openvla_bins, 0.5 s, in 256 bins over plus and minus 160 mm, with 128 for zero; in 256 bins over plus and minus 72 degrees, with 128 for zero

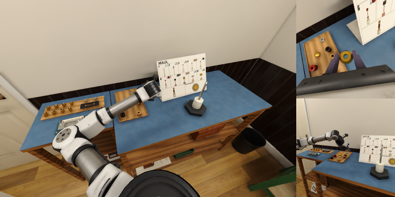R 17 -24 729, 0 7 100, 100 0 0, 41. Base. Head 13 44. Camera 631, 0 -72 -69

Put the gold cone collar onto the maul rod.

215 103 96 128 143 142 78 128 128 128 128 128
